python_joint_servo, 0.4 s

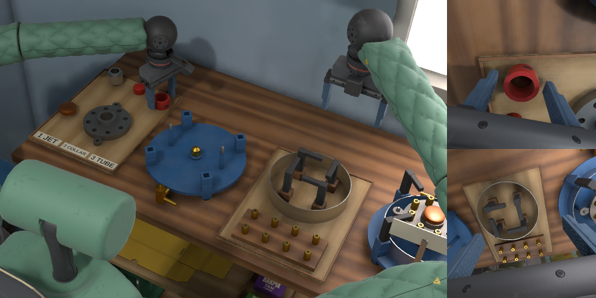R joints 131 52 -101 101 -61 106 -129, 678 -297 257, 0 0 -100, 0 -100 0, 110. L joints 111 49 -98 107 105 -93 -48, 738 232 31, 0 0 -100, -97 26 0, 64. Torso joints 328. Camera -453 -546 1188, 65 32 -69, 47 -88 4
right.servo_j([2.294, 0.908, -1.759, 1.769, -1.061, 1.855, -2.248])
right.gripper.move(0.110)
left.servo_j([1.933, 0.861, -1.716, 1.864, 1.826, -1.627, -0.837])
left.gripper.move(0.064)
torso.move(0.328)

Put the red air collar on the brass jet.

left.servo_j([1.928, 0.864, -1.716, 1.869, 1.821, -1.620, -0.836])
